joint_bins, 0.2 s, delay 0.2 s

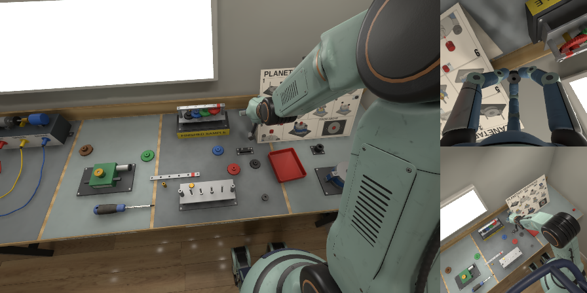R joints -3 18 126 -1 -16 -32, 535 31 154, 68 5 -73, 58 58 58, 19, tips 0 -17 146, 16 8 146, -15 9 146. Torso joints 267. Base. Head -6 58. Camera 42 203 700, 53 -5 -84, -10 -99 0

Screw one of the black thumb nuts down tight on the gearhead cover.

146 119 143 127 125 87 8 128 128 128 128 128 128 128 128 128 128 128 128 128 128 128
